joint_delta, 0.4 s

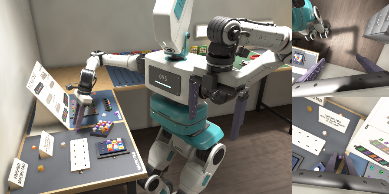R joints 85 71 -85 125 -109 82 62, 452 -307 841, 34 -4 -94, -12 -99 0, 30. L joints 3 135 16 94 137 -101 14, 343 398 1126, 0 0 -100, 0 100 0, 128. Torso joints 263. Base. Camera 857 723 1492, -58 -69 -43, -76 65 -1

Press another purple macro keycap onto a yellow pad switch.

R481501491498480478494494 B500500500
